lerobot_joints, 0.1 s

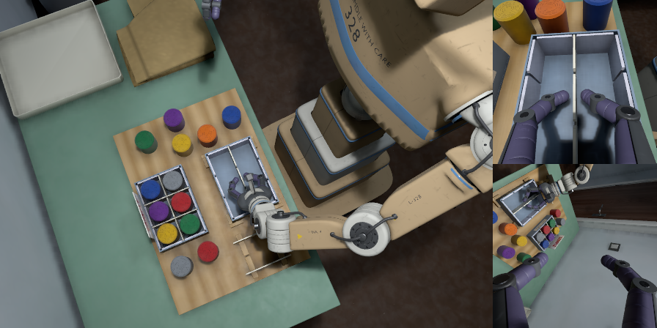R joints 59 83 -28 143 -52 13 111, 345 -216 496, 48 70 -53, 34 41 85, 71, tips 0 -44 146, 0 43 147. L joints 51 12 -83 43 -43 17 108, 409 38 56, 0 -69 -73, -100 4 -4, 15, tips 0 16 146, 0 -15 146. Torso joints 683. Base. Camera 510 270 1315, -10 -20 -97, -89 45 0
{"right_j1.pos": 58.8, "right_j2.pos": 83.5, "right_j3.pos": -27.9, "right_j4.pos": 143.4, "right_j5.pos": -52.1, "right_j6.pos": 12.8, "right_j7.pos": 110.9, "right_grip.pos": 56, "right_thumb_x.pos": 0.0, "right_thumb_y.pos": -44.4, "right_thumb_z.pos": 146.3, "right_index_x.pos": 0.0, "right_index_y.pos": 43.3, "right_index_z.pos": 146.8, "left_j1.pos": 50.9, "left_j2.pos": 11.6, "left_j3.pos": -82.9, "left_j4.pos": 43.0, "left_j5.pos": -43.1, "left_j6.pos": 17.1, "left_j7.pos": 107.9, "left_grip.pos": 12, "left_thumb_x.pos": 0.0, "left_thumb_y.pos": 15.8, "left_thumb_z.pos": 145.8, "left_index_x.pos": 0.0, "left_index_y.pos": -15.4, "left_index_z.pos": 146.3, "t1.pos": 683.0, "forward.pos": 0.0, "left.pos": 0.0, "turn_left.pos": 0.0}

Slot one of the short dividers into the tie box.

{"right_j1.pos": 58.6, "right_j2.pos": 83.6, "right_j3.pos": -27.9, "right_j4.pos": 143.4, "right_j5.pos": -51.8, "right_j6.pos": 12.7, "right_j7.pos": 110.9, "right_grip.pos": 57, "right_thumb_x.pos": 0.0, "right_thumb_y.pos": -44.2, "right_thumb_z.pos": 146.3, "right_index_x.pos": 0.0, "right_index_y.pos": 43.7, "right_index_z.pos": 146.8, "left_j1.pos": 50.9, "left_j2.pos": 12.5, "left_j3.pos": -82.2, "left_j4.pos": 44.9, "left_j5.pos": -43.5, "left_j6.pos": 16.0, "left_j7.pos": 108.4, "left_grip.pos": 12, "left_thumb_x.pos": 0.0, "left_thumb_y.pos": 15.6, "left_thumb_z.pos": 146.3, "left_index_x.pos": 0.0, "left_index_y.pos": -15.6, "left_index_z.pos": 146.2, "t1.pos": 683.0, "forward.pos": 0.0, "left.pos": -0.1, "turn_left.pos": 0.0}
